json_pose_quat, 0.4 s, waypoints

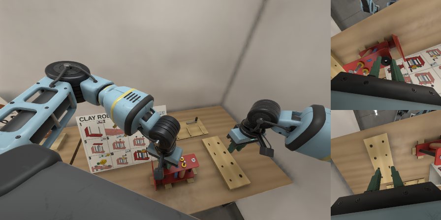R 464 -179 181, 1 1 -100, -51 86 1, 28. L 319 88 163, 1 0 -100, 11 99 0, 26. Base. Camera 135 26 617, 72 24 -65, 31 -95 0
{"right": {"position": [0.464, -0.179, 0.181], "rotation": [0.004, -0.264, 0.965, 0.004], "gripper": 0.028}, "left": {"position": [0.319, 0.088, 0.163], "rotation": [0.003, 0.056, 0.998, 0.001], "gripper": 0.026}, "base": [0.000, 0.000, 0.000]}

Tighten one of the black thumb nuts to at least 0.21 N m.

{"right": {"position": [0.463, -0.178, 0.181], "rotation": [0.002, -0.263, 0.965, 0.002]}, "left": {"position": [0.318, 0.088, 0.163], "rotation": [0.006, 0.467, 0.884, 0.006], "gripper": 0.017}}
